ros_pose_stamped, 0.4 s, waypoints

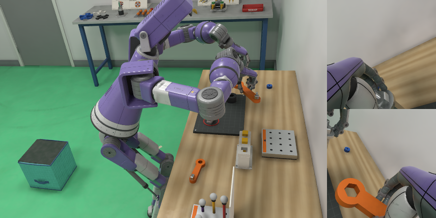R 518 -64 202, 1 0 -100, 93 36 0, 24, tips 16 26 124, 24 65 126, 7 65 125, -10 43 56. L 537 167 198, 0 0 -100, -100 0 0, 34, tips 16 -21 124, 24 -71 125, 7 -70 125, -10 -43 56. Base. Camera 216 -1323 970, -6 83 -55, 99 -1 -12
right_pose: {position: {x: 0.5182, y: -0.0636, z: 0.2018}, orientation: {x: 0.565, y: 0.825, z: 0.000, w: 0.003}}
right_gripper: {position: 0.0242}
right_thumb: {thumb_x: 0.0162, thumb_y: 0.0260, thumb_z: 0.1244}
right_index: {index_x: 0.0239, index_y: 0.0653, index_z: 0.1257}
right_middle: {middle_x: 0.0069, middle_y: 0.0652, middle_z: 0.1251}
right_ring: {ring_x: -0.0104, ring_y: 0.0426, ring_z: 0.0561}
left_pose: {position: {x: 0.5369, y: 0.1674, z: 0.1982}, orientation: {x: -0.707, y: 0.707, z: -0.001, w: 0.001}}
left_gripper: {position: 0.0342}
left_thumb: {thumb_x: 0.0163, thumb_y: -0.0214, thumb_z: 0.1243}
left_index: {index_x: 0.0241, index_y: -0.0709, index_z: 0.1252}
left_middle: {middle_x: 0.0065, middle_y: -0.0704, middle_z: 0.1253}
left_ring: {ring_x: -0.0100, ring_y: -0.0429, ring_z: 0.0560}
base: {forward: 0.0000, left: 0.0000, turn_left: 0.000}

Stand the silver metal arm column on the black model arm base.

right_pose: {position: {x: 0.5179, y: -0.0638, z: 0.2022}, orientation: {x: 0.565, y: 0.825, z: 0.000, w: 0.004}}
right_gripper: {position: 0.0097}
right_thumb: {thumb_x: 0.0183, thumb_y: 0.0520, thumb_z: 0.1155}
right_index: {index_x: 0.0216, index_y: 0.0527, index_z: 0.1215}
right_middle: {middle_x: 0.0058, middle_y: 0.0505, middle_z: 0.1184}
right_ring: {ring_x: -0.0103, ring_y: 0.0426, ring_z: 0.0561}
left_pose: {position: {x: 0.5073, y: 0.1386, z: 0.1696}, orientation: {x: -0.713, y: 0.701, z: 0.001, w: -0.003}}
left_gripper: {position: 0.0198}
left_thumb: {thumb_x: 0.0173, thumb_y: -0.0424, thumb_z: 0.1193}
left_index: {index_x: 0.0226, index_y: -0.0604, index_z: 0.1229}
left_middle: {middle_x: 0.0062, middle_y: -0.0601, middle_z: 0.1220}
left_ring: {ring_x: -0.0100, ring_y: -0.0430, ring_z: 0.0560}
base: {forward: -0.0002, left: -0.0002, turn_left: 0.000}
